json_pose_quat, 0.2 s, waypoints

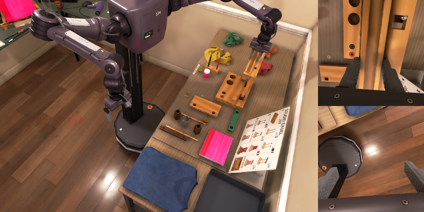R 322 -400 1147, 0 0 -100, 0 -100 0, 110. L 568 467 1129, 0 0 -100, 97 26 0, 35. Base. Camera 865 -723 2000, -41 45 -80, 71 70 3
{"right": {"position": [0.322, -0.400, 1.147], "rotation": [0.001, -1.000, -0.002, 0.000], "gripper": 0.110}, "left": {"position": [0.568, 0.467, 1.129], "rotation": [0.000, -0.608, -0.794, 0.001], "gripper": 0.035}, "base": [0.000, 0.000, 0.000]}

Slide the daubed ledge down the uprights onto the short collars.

{"right": {"position": [0.322, -0.401, 1.147], "rotation": [0.000, -1.000, 0.000, 0.000]}, "left": {"position": [0.570, 0.471, 1.129], "rotation": [-0.005, -0.611, -0.792, -0.001], "gripper": 0.000}}
